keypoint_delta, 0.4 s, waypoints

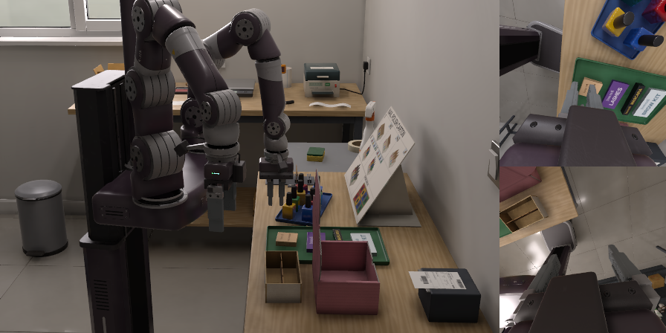R -57 531 1172, 0 100 0, -21 0 -98, 94. L 71 710 1666, 0 100 -1, 100 0 -3, 20. Base. Camera 821, 0 34 94, 100 1 0

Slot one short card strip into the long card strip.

R500500501500500499500499499 L513472649500500502501500502
